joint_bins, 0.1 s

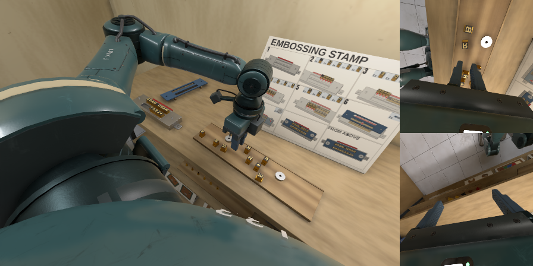R joints 40 112 -14 124 -60 103 -154, 260 -405 258, 0 0 -100, 0 100 0, 110. L joints 97 59 -101 124 90 -84 -21, 370 225 67, 0 0 -100, 100 7 0, 19. Torso joints 337. Base. Head 49 47. Camera 82 60 445, 45 52 -73, 76 -65 0

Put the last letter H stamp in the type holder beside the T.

129 128 127 128 128 128 128 255 127 119 126 124 127 130 133 44 129 128 128 128 128 128
